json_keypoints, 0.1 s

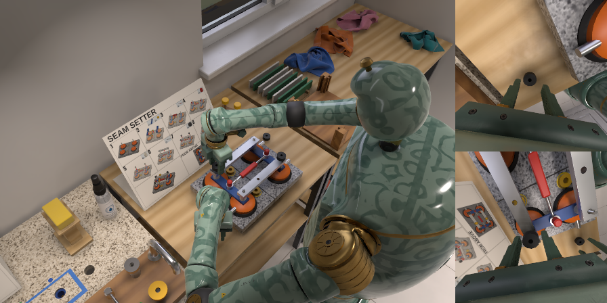R 494 -30 152, -1 0 -100, -90 43 1, 41. L 396 155 60, -1 -1 -100, -86 -50 1, 43. Base. Camera 114 613 1123, 30 -57 -77, -87 -49 2
{"right": {"points": [495.2, -30.1, 272.1, 521.8, -43.3, 151.9, 466.9, -17.3, 152.3]}, "left": {"points": [396.4, 155.5, 180.4, 368.6, 138.9, 60.7, 422.9, 170.5, 60.2]}, "base": [0.0, 0.0, 0.000]}

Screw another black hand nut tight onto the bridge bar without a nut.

{"right": {"points": [495.0, -30.0, 272.4, 512.2, -35.6, 152.3, 475.9, -25.2, 152.5]}, "left": {"points": [396.2, 155.3, 180.6, 368.5, 138.8, 60.8, 422.8, 170.4, 60.4]}}
